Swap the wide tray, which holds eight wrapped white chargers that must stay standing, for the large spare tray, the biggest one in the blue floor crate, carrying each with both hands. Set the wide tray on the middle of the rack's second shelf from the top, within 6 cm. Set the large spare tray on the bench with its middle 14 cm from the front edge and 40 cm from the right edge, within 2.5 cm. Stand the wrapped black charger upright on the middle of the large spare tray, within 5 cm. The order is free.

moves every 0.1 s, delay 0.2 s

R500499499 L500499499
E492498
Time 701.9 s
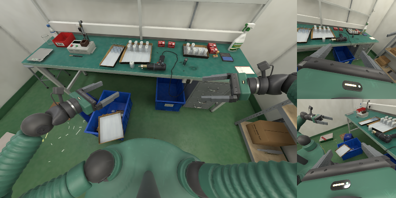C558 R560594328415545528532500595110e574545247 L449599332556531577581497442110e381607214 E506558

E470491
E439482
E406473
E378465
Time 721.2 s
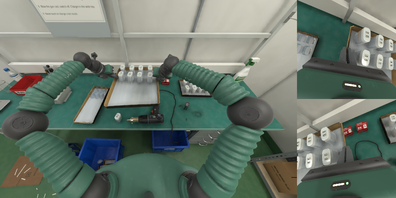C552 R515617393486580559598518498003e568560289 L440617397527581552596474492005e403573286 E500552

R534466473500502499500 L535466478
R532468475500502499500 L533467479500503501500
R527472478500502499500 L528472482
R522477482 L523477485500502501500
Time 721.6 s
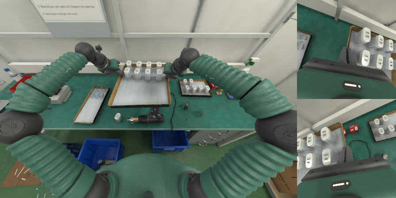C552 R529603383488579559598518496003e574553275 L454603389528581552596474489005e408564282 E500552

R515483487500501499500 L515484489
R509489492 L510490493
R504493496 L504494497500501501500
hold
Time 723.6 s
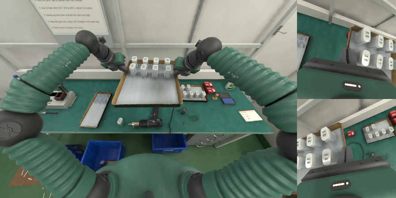C552 R538593376489580559598518494003e577552265 L463593383529581551596474487005e414560279 E500552

hold
hold
hold
hold
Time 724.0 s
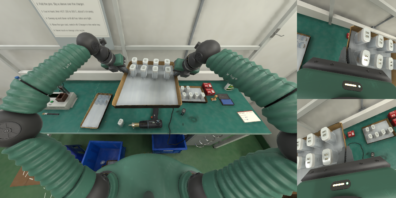C552 R538595376489580559598518494003e578551265 L463595383529581551596474487005e413559279 E500552

B498497498
B491490490
B482480480
B474470471
B467462464
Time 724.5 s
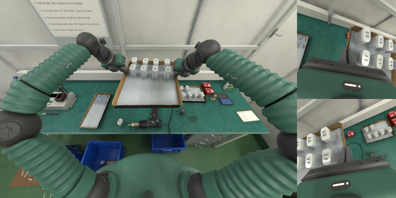C552 R538595376489580559598518494003e580551263 L463595383529581551596473487005e416559278 E500552

B462457459
B460455456
B461456457
B464461460
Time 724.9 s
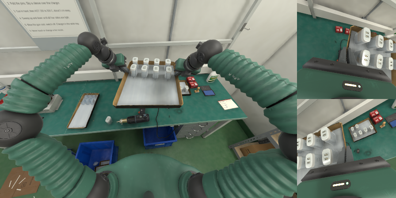C552 R540595376489580559598518494003e580551264 L465595383529581551596474487005e415559278 E500552

B469467466
B477474474
B486484484
R493498502 B494492492
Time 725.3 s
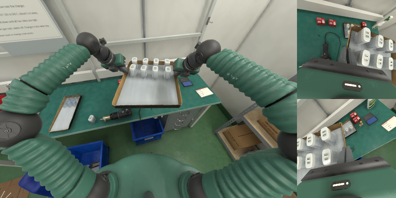C552 R538595376488580560598519494003e575551265 L463594383528581551596475487005e411559279 E500552

B499490488
B500478474
B498463459
B496450446
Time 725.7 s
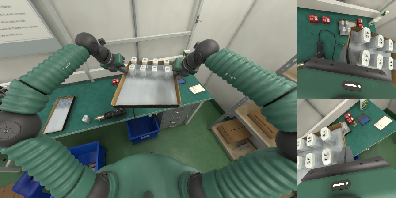C552 R537595376489580559598518494003e577551265 L462595384529581551596473487005e413560279 E500552

B496443438
B496442436
B495447440
B496456448
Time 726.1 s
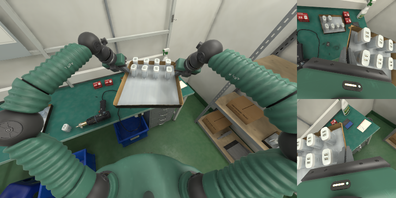C552 R541595376489580559598518494003e582552264 L466595383529581551596473487005e417559279 E500552

B497469461
B498483477
B501493489
B507491485
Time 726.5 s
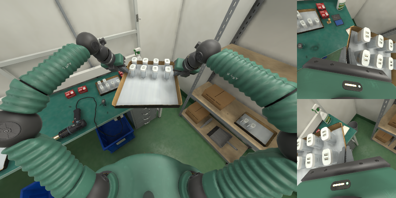C552 R537595376488580559598519494003e575551264 L462594383528581551596475487005e411559279 E500552

L495500500500501501500 B514481470
L507499501 B520469454
B525460443
B528456437
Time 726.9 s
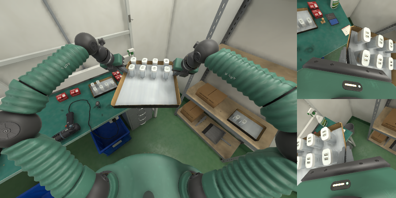C552 R537594377490580560598517494003e581551266 L462595384530581551595473487005e417560283 E500552

B528457436
B525461441
B521469451
B515479464
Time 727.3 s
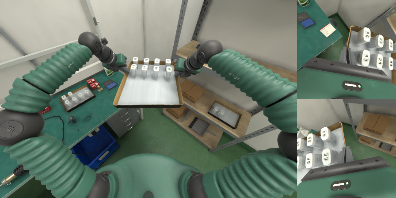C552 R539595376488580559598519494003e578552264 L464595383528582550596474487005e414559278 E500552

B508490481
B506496490
B514496484
B528491470
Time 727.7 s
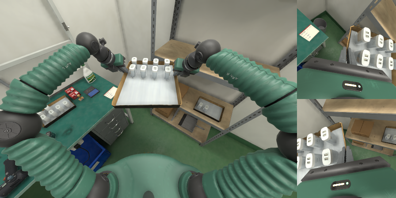C552 R537595376488580559598519494003e575551264 L462595383528582550596475487005e410559278 E500552

B540485457
B549480447
B553478442
B553479442
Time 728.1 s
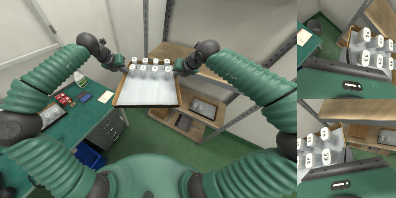C552 R539593377490579560598517494003e582551268 L464594384530581551595473487005e418560286 E500552

B548483447
B539487457
B527491470
B514496485
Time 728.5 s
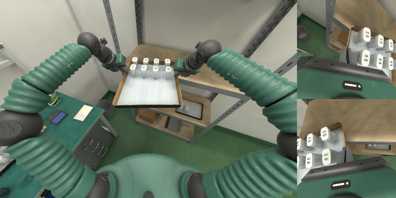C552 R538595376489580559598519494003e577551264 L463595383529582550596474487005e413559278 E500552

B508500492
B514503488
B528505479
B541507469
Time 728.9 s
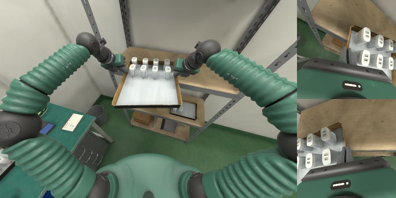C552 R538595376489580559598519494003e576551264 L463595383529581550596474487005e412559278 E500552

B551508462
B557509457
B560509455
B558509456
